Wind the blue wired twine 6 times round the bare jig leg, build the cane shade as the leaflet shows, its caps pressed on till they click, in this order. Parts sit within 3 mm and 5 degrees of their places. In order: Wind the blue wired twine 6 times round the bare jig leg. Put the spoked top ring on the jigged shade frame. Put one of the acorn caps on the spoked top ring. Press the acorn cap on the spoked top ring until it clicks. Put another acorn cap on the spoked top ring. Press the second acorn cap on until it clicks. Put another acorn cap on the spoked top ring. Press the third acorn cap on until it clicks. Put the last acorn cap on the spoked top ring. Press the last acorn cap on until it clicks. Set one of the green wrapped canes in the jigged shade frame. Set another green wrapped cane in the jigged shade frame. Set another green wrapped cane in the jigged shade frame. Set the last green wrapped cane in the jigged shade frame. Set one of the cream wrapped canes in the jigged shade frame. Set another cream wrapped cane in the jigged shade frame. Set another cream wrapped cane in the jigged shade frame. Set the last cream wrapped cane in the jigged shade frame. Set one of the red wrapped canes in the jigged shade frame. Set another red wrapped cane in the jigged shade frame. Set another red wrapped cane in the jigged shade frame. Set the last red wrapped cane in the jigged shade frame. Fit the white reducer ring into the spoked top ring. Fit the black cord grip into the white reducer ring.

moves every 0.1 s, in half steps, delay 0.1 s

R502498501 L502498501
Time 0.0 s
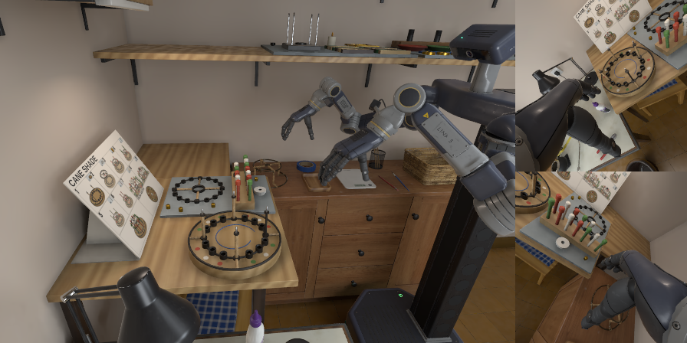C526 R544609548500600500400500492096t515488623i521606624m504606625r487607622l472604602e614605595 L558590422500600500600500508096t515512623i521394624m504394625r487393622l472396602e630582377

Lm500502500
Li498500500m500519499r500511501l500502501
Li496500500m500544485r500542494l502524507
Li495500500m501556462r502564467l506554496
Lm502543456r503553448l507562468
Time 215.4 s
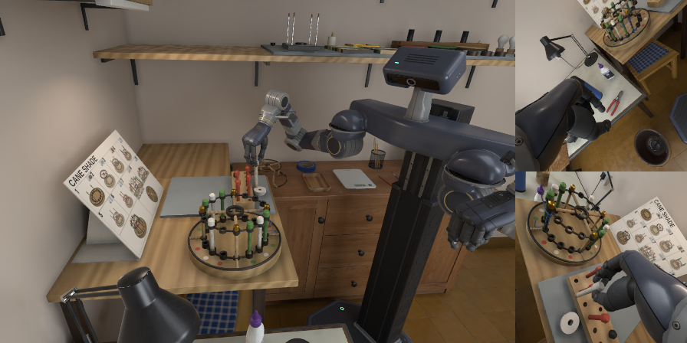C526 R501613494500600500430500428011t515534624i524559626m506560625r490540558l479540553e541612565 L610604372500600500600500494007t515469625i515438625m506456574r490459566l479461559e686610360

R499458412498502499500r499501499l500501499
R497458411
R497458411
R499458412r500501499l500501499e444432438
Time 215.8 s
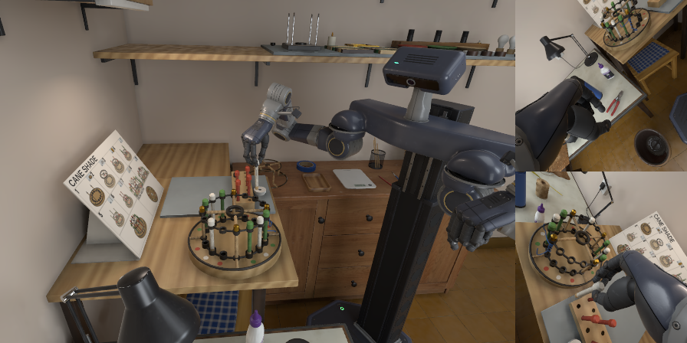C526 R500604474500600500430500429011t515534624i524559626m506560625r490541557l478541552e525597554 L610604372500600500600500494007t515469625i515438625m506456574r490459566l479461559e686610360

R500460421500502500500e454438440
R499466434e459462440
R502484456
R502500477
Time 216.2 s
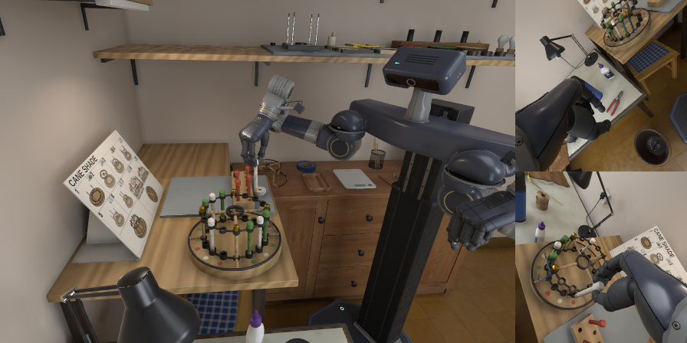C526 R500597458500600500429501430011t515534624i524559626m506560625r490542556l478542551e516587542 L610604372500600500600500494007t515469625i515438625m506456574r490459566l479461559e686610360

R500504494
hold
hold
hold
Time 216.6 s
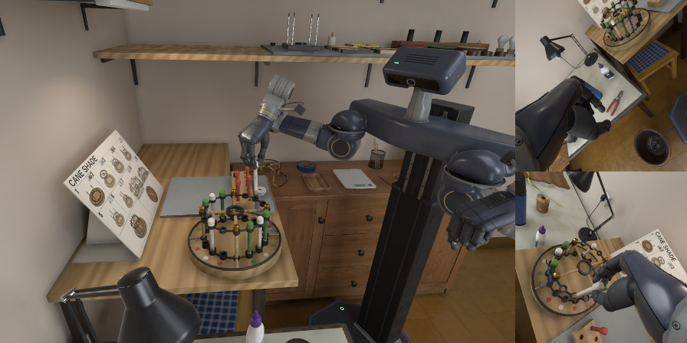C526 R500598456500600500429501430011t515534624i524559626m506560625r490542556l478542551e516587541 L610604372500600500600500494007t515469625i515438625m506456574r490459566l479461559e686610360

R506508502496500505500
R507516503495500507500
R507524505496500505500
R502532505
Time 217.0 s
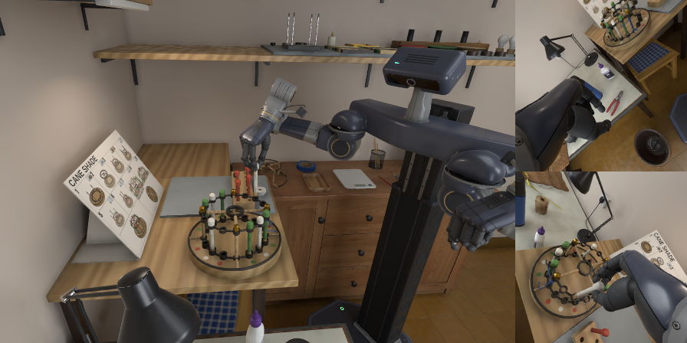C526 R500600456497600498429497430011t515534624i524559626m506560625r490542556l478542551e517591543 L610604372500600500600500494007t515469625i515438625m506456574r490459566l479461559e686610360

R501550503
R502564501
R502568501e511538515
R501566503
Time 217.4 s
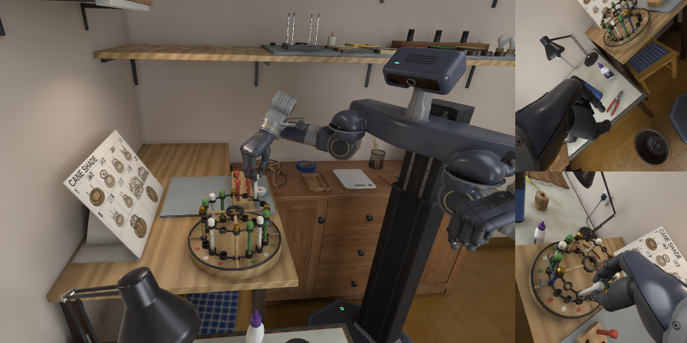C526 R500612456497600498429496430011t515534624i524559626m506560625r490542556l478542551e518599546 L610604372500600500600500494007t515469625i515438625m506456574r490459566l479461559e686610360

R503552503
R503536503
R502526501
R502524501
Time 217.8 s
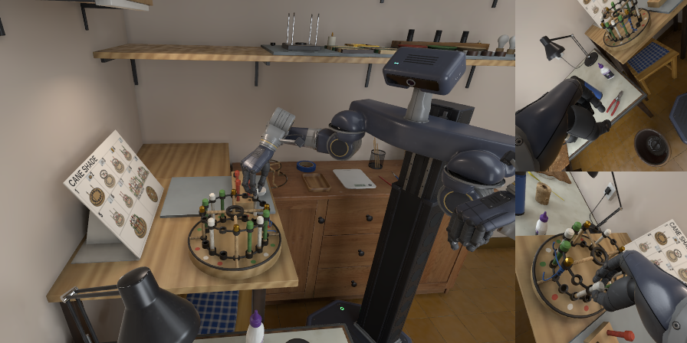C526 R500623456497600498429496430011t515534624i524559626m506560625r490542556l478542551e520606548 L610604372500600500600500494007t515469625i515438625m506456574r490459566l479461559e686610360

R502514501
hold
hold
Rt500506499i499496499m500497499
R501498503t499500500i500499500m500499500
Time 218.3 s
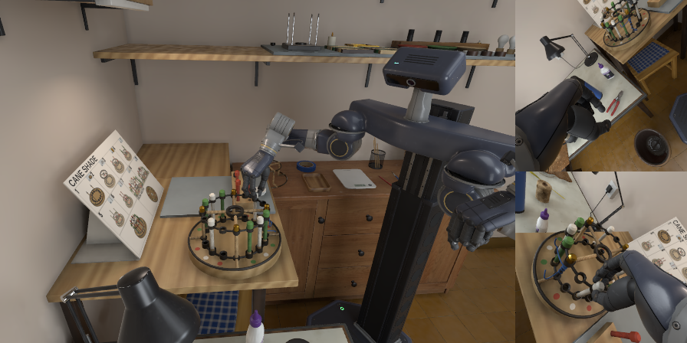C526 R500625456497600498429496430011t515534624i524559626m506560625r490542556l478542551e520607548 L610604372500600500600500494007t515469625i515438625m506456574r490459566l479461559e686610360

Rt500498500i500502500m500502500
R501496503t500498500i500503500m500503500
R501482503t500497500i500504500m500504500
R499468504t500494500i500509500m500507500r500499502l500499501
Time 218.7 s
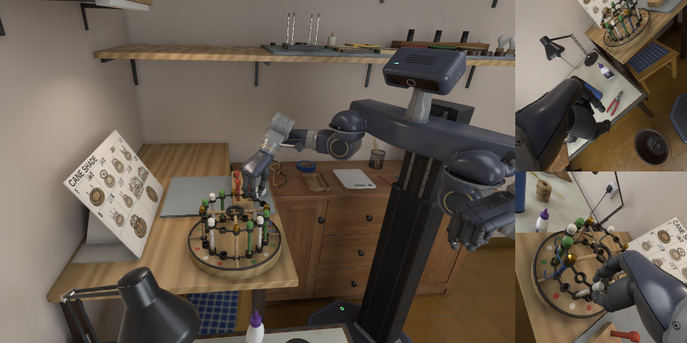C526 R500624456497600498429496430016t515531624i525561626m507563625r490542556l478542551e520606548 L610604372500600500600500494007t515469625i515438625m506456574r490459566l479461559e686610360

R494472515500502500500i499507500m500505500r500497503l501498505
R485484533500504500500r500499506l500498503
R472496558503508499500r500499504l501498506e531504537
R460500577501510496500r500500503e543512546
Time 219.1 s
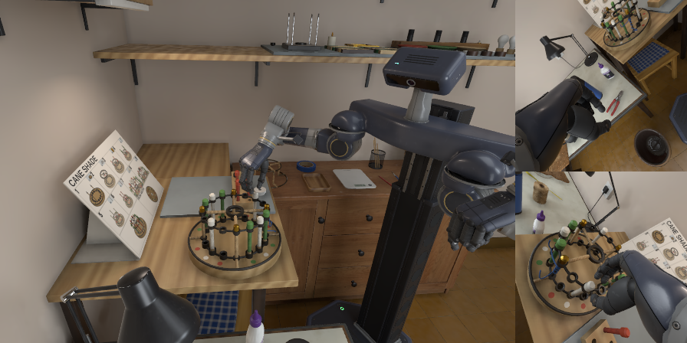C526 R498620461497600498427496431028t515526624i524569626m507568625r490540560l478540554e523605552 L610604372500600500600500494007t515469625i515438625m506456574r490459566l479461559e686610360

R455500586501510496500r500500502l501499504e545520545
R455502586501512498500r500500502e543520538
R460502577503510499500r500500502l500500502e536514529
R470502563503508499500r500500502e527510519
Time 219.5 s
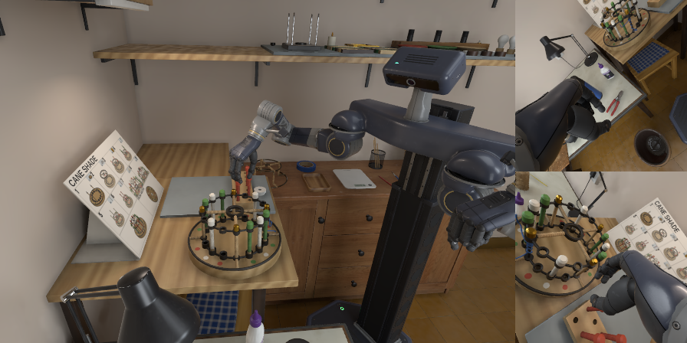C526 R488620479499600499422499438028t515525624i524569626m507568625r490540563l479539559e533609560 L610604372500600500600500494007t515469625i515438625m506456574r490459566l479461559e686610360

R481510540501506498500r500500502e520512514
R490518520
R497512507
hold
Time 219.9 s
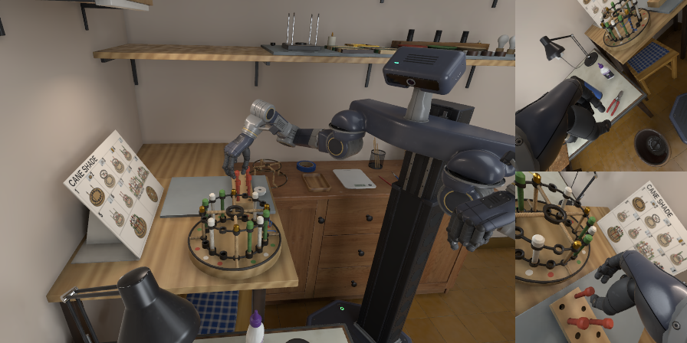C526 R484623487500600500420500440028t514525624i524569626m507568625r490540566l479539560e536612562 L610604372500600500600500494007t515469625i515438625m506456574r490459566l479461559e686610360

hold
hold
hold
R504514501
R506530502
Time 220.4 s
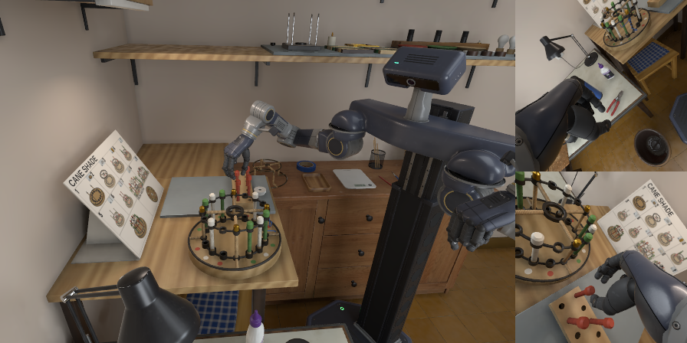C526 R484624487500600500420500440028t515525624i524569626m507568625r490540566l479539560e537613562 L610604372500600500600500494007t515469625i515438625m506456574r490459566l479461559e686610360

R503532503
R502526501
R502516501
hold
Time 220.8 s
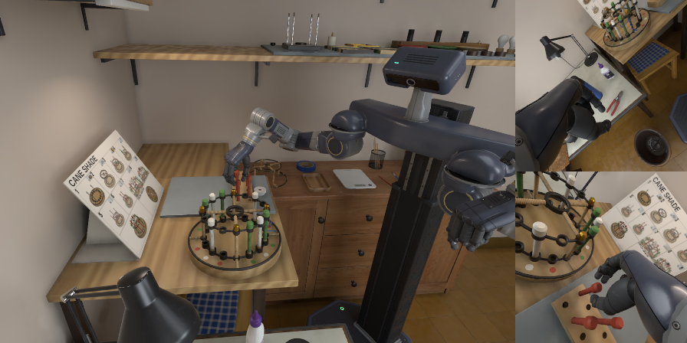C526 R484630487500600500420500440028t515525624i524569626m507568625r490540566l479539560e539617562 L610604372500600500600500494007t515469625i515438625m506456574r490459566l479461559e686610360

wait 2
Rt500505500i500493500m500495500
R502500501
R502502501i500493500m500494500
Rt500504500i500493499m500494500
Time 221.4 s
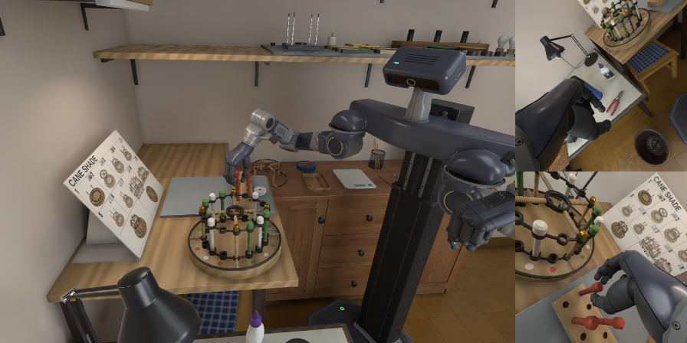C526 R484630487500600500420500440019t515529624i524563626m507564626r490540566l479539560e539618562 L610604372500600500600500494007t515469625i515438625m506456574r490459566l479461559e686610360

Rt500504500i500493500m500494500
R502500501t500504500i500493500m500494500
Rt501500500i500500499m500494500
Rt501506498i499497498m500498498l500500499
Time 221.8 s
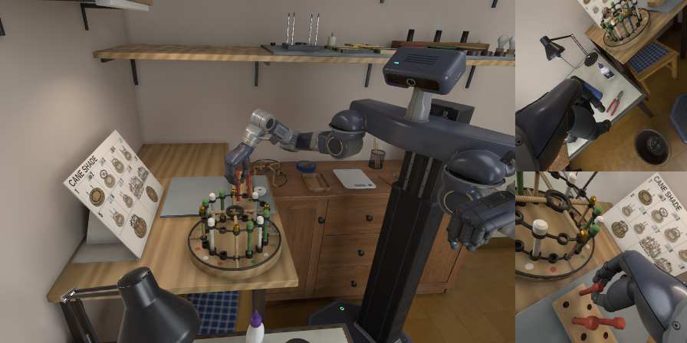C526 R484631487500600500420500440013t514530625i524558627m507558626r490540566l479539560e539618562 L610604372500600500600500494007t515469625i515438625m506456574r490459566l479461559e686610360

Rt502512497i499496498m499497498r500501498l500500498
R501496503r500500497l501500497
R501470503t501511497i499495498
R502444501i498493498m500496498r500500497l501501497e483458500
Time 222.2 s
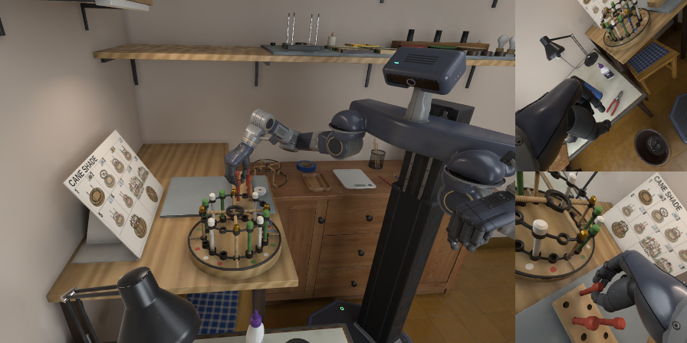C526 R484630487500600500420500440012t515532624i524559626m506558626r490540564l479539558e538616562 L610604372500600500600500494007t515469625i515438625m506456574r490459566l479461559e686610360

R504438495r500500497e479450499
R503442486m500495498l501500498
R499438470r500500497l500500498
R497430452
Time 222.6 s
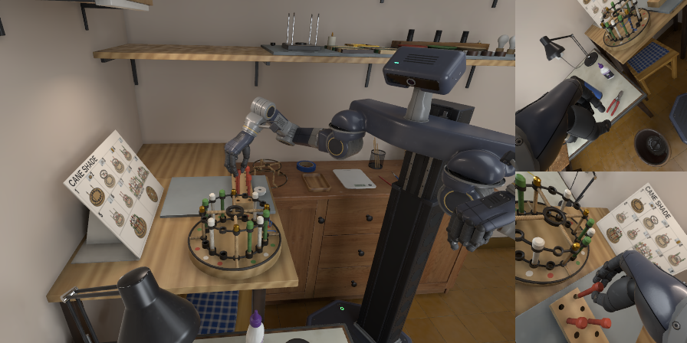C526 R484617485500600500420500440011t515532624i524558626m506558625r490540561l479540555e531605560 L610604372500600500600500494007t515469625i515438625m506456574r490459566l479461559e686610360

R497424441m500496498r500501497l500500498
R498422437l500501498e453426450
R499428440500498500500e463428452
R498440444t500511497r499501499e466446449
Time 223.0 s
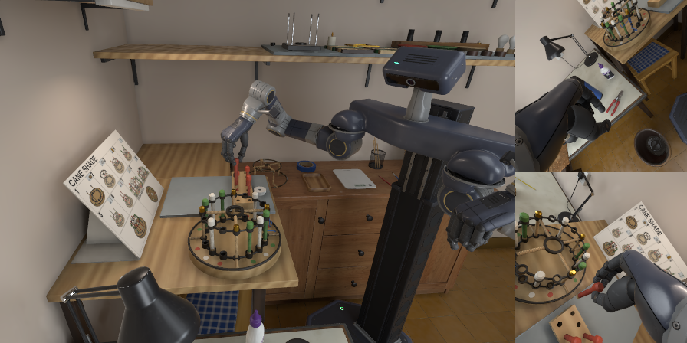C526 R483600472500600500420500440011t515532624i524558626m506558625r490541558l479540552e521590549 L610604372500600500600500494007t515469625i515438625m506456574r490459566l479461559e686610360

R496462437e458478435
R494482425r500501499l500501499e451504420
R492496414
R494502404499498502500
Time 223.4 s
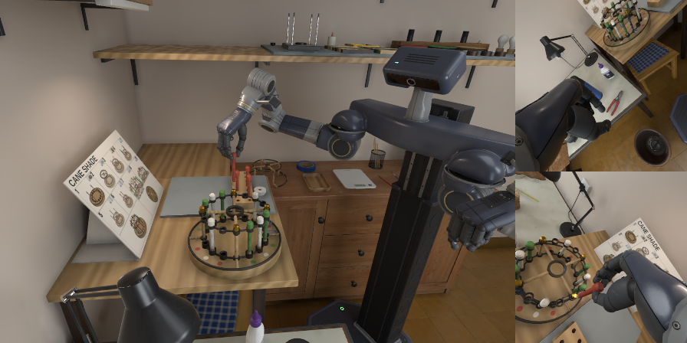C526 R481593456501600500420500439011t514532624i524558626m506558625r490542557l478541551e512587533 L610604372500600500600500494007t515469625i515438625m506456574r490459566l479461559e686610360

R495502400t502511497r499501499
R495502400t502512496i499492497m500495497
R494502402500498500500t502513496m500494497e486480418
R494502404r500501500e490488413
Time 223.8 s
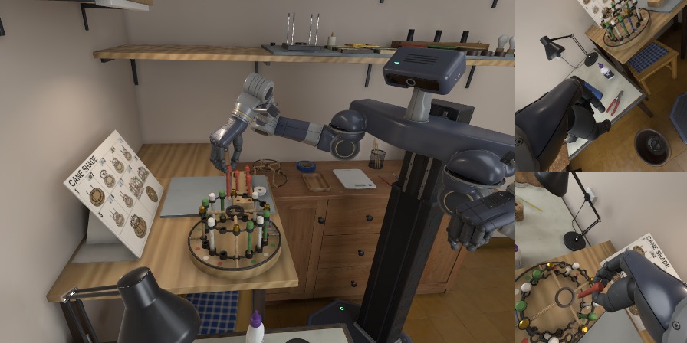C526 R480594433500600500421500438011t514532624i524558626m506558625r490542556l478542551e507582514 L610604372500600500600500494007t515469625i515438625m506456574r490459566l479461559e687610360

R492502414m500495498e494494414
R494504430
R497512456
R499518480
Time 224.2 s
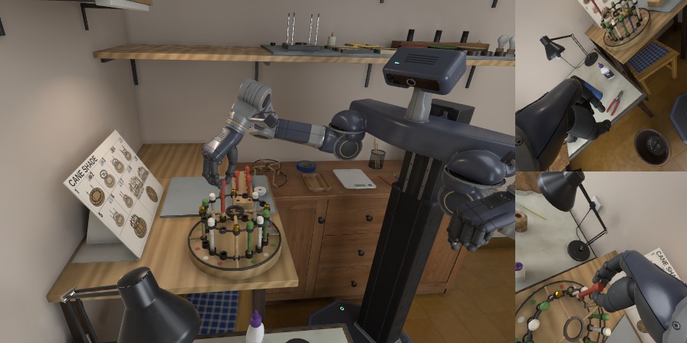C526 R478595415501600501422501438011t514532624i524557626m507558625r490543556l478542551e506582500 L610604372500600500600500494007t515469625i515438625m506456574r490459566l479461559e687610360

R500514496
hold
hold
hold
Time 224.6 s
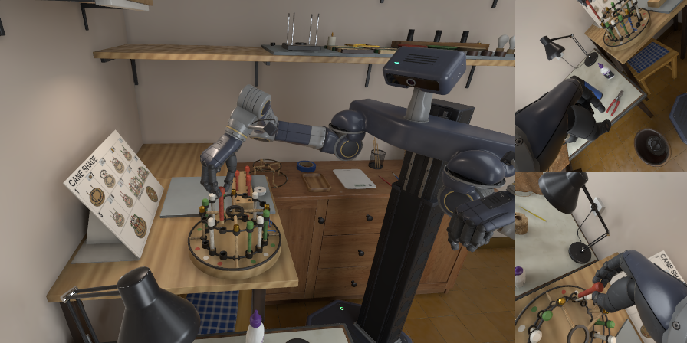C526 R478597413500600500422500438011t514532624i524557626m507558625r490543556l478542551e506583499 L610604372500600500600500494007t515469625i515438625m506456574r490459566l479461559e687610360

R503508503496498500500
R504518506491498501500
R503524508492500499500
R502532505
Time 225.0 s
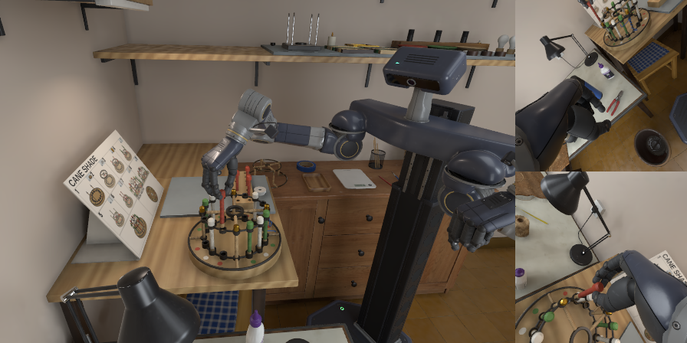C526 R478601414500600496422498437011t514532624i524557626m507558625r490543556l478542551e505587502 L610604372500600500600500494007t515469625i515438625m506456574r490459566l479461559e687610360

R501550503
R501564503e497534514
R501568503e498536516
R501566503t503513496i498492497e498536512
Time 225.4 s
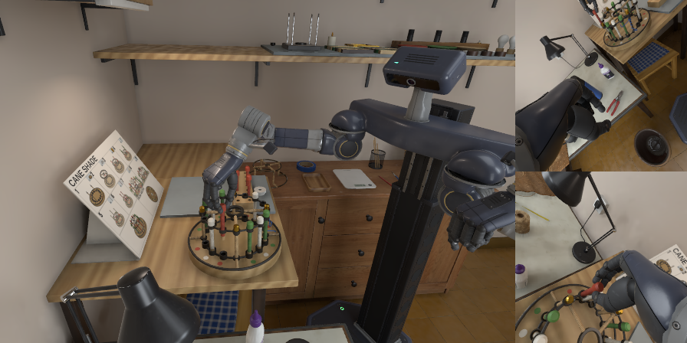C526 R478614414501600496422498437011t514532624i524557626m507558625r490543556l478542551e505594505 L610604372500600500600500494007t515469625i515438625m506456574r490459566l479461559e687610360

R501552503
R501534503
R501526503
R502524501
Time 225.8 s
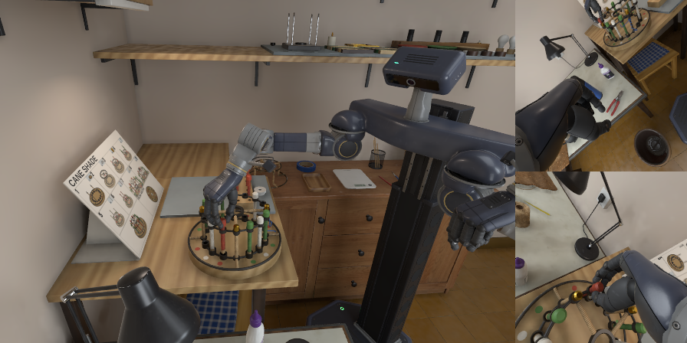C526 R478623414501600495422498438011t514532624i524558626m507558625r490543556l478542551e505600507 L610604372500600500600500494007t515469625i515438625m506456574r490459566l479461559e687610360

R501514503
hold
hold
Rt502510498i498494498m500496499
R501498503t501503499i499498499m500499499
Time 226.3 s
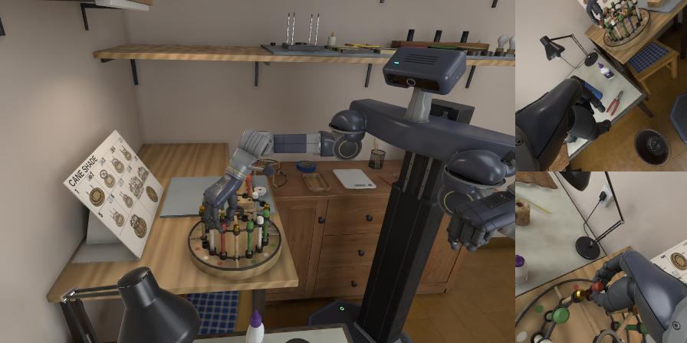C526 R478625414500600496422498437011t514532624i524558626m507558625r490543556l478542551e505601507 L610604372500600500600500494007t515469625i515438625m506456574r490459566l479461559e687610360

R501496503t500499500i500501500m500501500
R501494503t500498500i500502500m500502500
R501480503t500497500i500503500m500503500
R502468505t500496500i500504500m500504500
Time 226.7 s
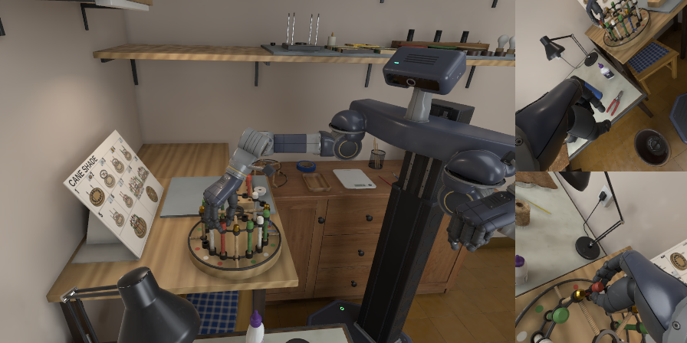C526 R478624414501600496422498438015t514530624i524560626m507560625r490543556l478542551e505600507 L610604372500600500600500494007t515469625i515438625m506456574r490459566l479461559e687610360

R507470522t500494500i500509500m500508500r500498503l501498502
R509482544500502500500t501497500i500507500r500499503l501497503
R513492573502504501500r500498507l500499504e507498560
R516494594502504501500r500500504l500499503e512502575
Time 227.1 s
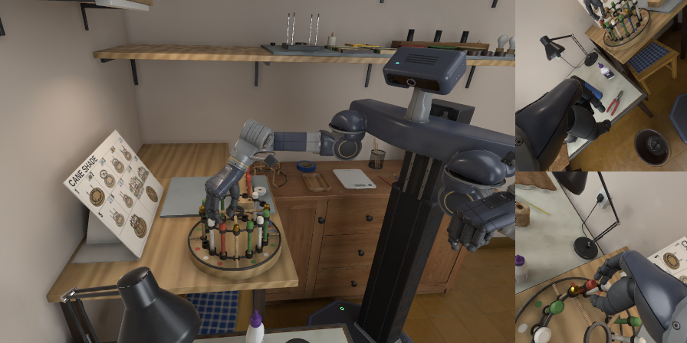C526 R479619420500600496421498438028t515525624i524568626m507568625r490542559l479539553e505599514 L610604372500600501600500494007t515469625i515438625m506456574r490459566l479461559e687610360

R519496603503504499500r500499503l500500502e518512582
R521496604501504498500r500500502l500500502e526516585
R519496603503504499500r500500502l501500502e531514582
R518496605503504499500r500500502e538514581
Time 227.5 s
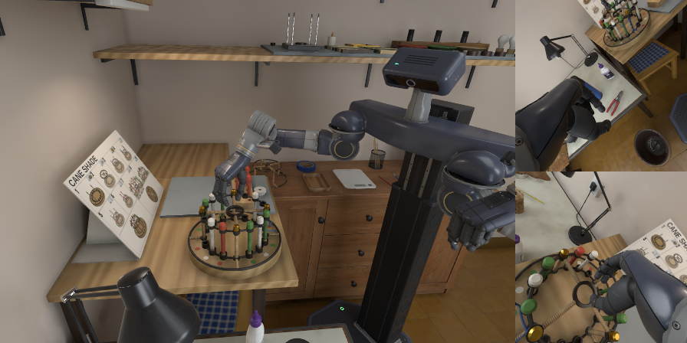C526 R483618442500600497419498441028t515525624i524568626m507568625r490541563l478539556e511602533 L610603372500600500600500494007t515469625i515438625m506456574r490459566l479461559e686610360

R520498606503504499500r500500502l501500502
R520498606502504501500l500500502
R519502603503506499500
R519504603r500499501e564522569
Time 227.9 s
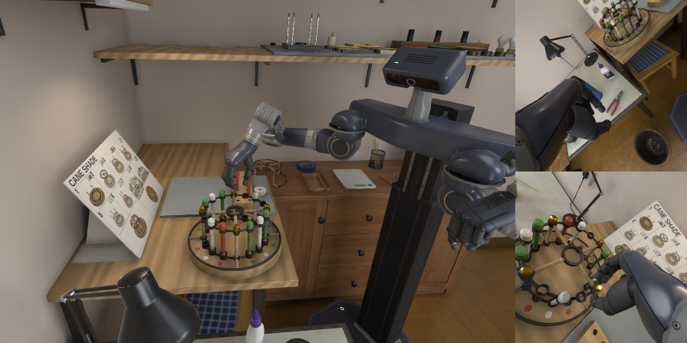C526 R488618466499600498417498444028t515525624i524568626m507568625r490541565l479539559e523607550 L610604372500600500600500494007t515469625i515438625m506456574r490459566l479461559e686610360

R519506603503504499500
R519506601502504501500
R519506592502504501500
R515508578503504499500
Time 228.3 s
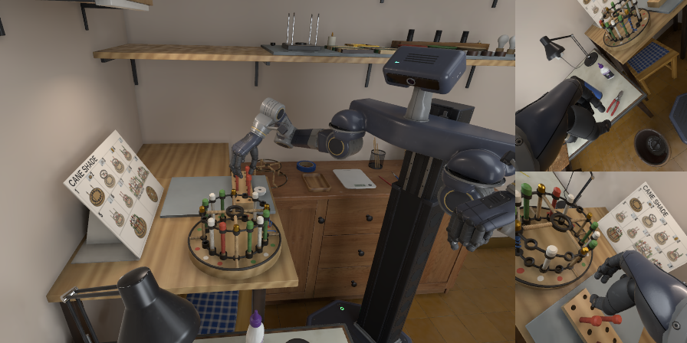C526 R492620488499600499415499447028t515525624i524568626m507568625r490540566l478539559e539615563 L610604372500600500600500494007t515469625i515438625m506456574r490459566l479461559e686610360

R511514551
R507520526
R503514510
hold
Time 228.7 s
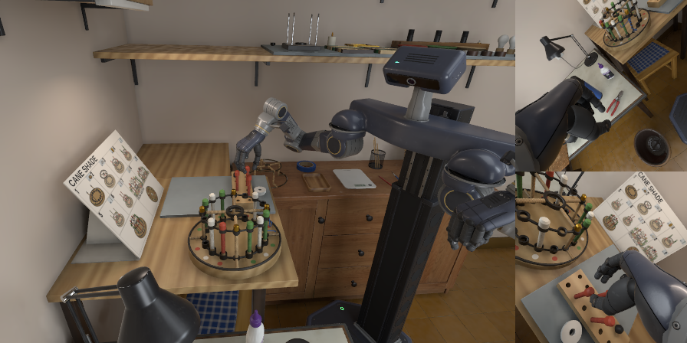C526 R494623498500600500415500448028t515525624i524568626m507568625r490540566l478539559e546620566 L610604372500600500600500494007t515469625i515438625m506456574r490459566l479461559e686610360

hold
hold
R504512501
R504528501e516518504
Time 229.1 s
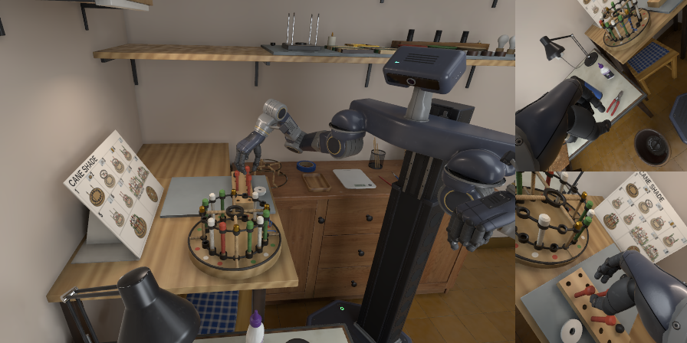C526 R494624498500600500415500448028t515525624i524568626m507568625r490540566l478539559e546620566 L610604372500600500600500494007t515469625i515438625m506456574r490459566l479461559e686610360

R504530501
R502524501
R502514501
hold
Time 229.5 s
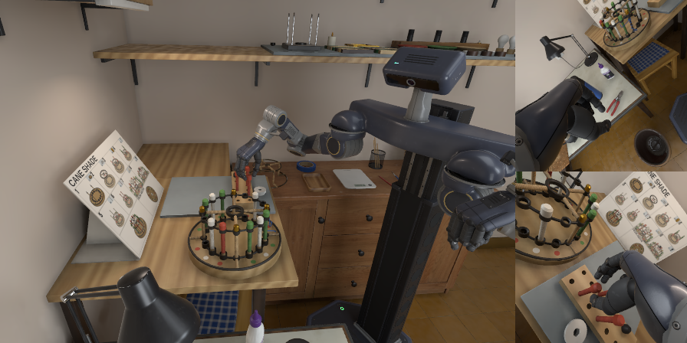C526 R494630498500600500415500448028t515525624i524568626m507568625r490540566l478539559e549624566 L610603372500600500600500494007t515469625i515438625m506456574r490459566l479461559e686610360

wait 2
R502500501t500505500i500494500m500495500
R502502501
Ri500493500m500495500
R501502503t500504500i500493500m500495500
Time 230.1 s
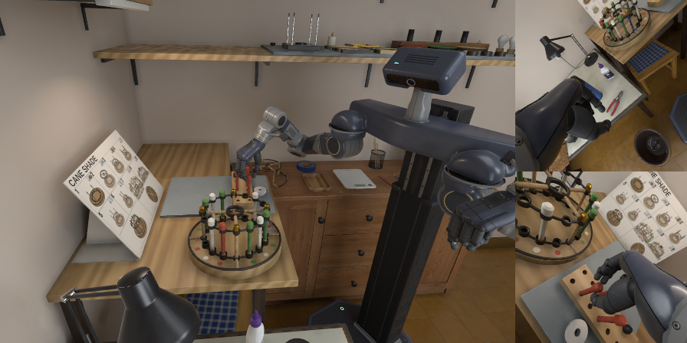C526 R494630498500600500415500448020t515529624i524563626m507564625r490540566l478539559e549624566 L610604372500600500600500494007t515469625i515438625m506456574r490459566l479461559e686610360

Rt500504500i500494500m500495500
Ri499493500m500495500
Rt500501500i499497499m500499500
Rt500506498i499496498m499498498r500500499
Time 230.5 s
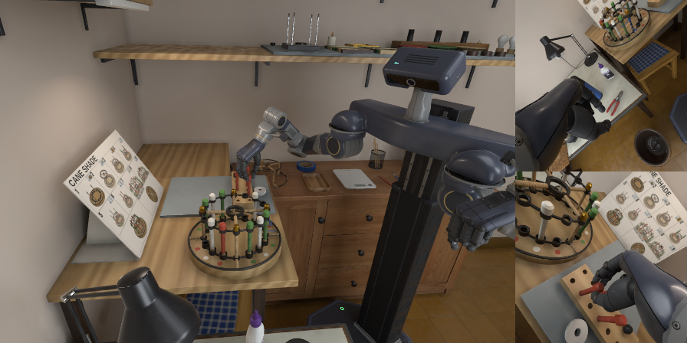C526 R494631498500600500415500448013t515530625i524558627m507560626r490540566l478539559e549625566 L610604372500600500600500494007t515469625i515438625m506456574r490459566l479461559e686610360

Rt501512497i499495498m499496498r500500497l501500498
R502496501t501513496
R502472501t501509497r500500497l501501497
R502448501i499494498r500500497
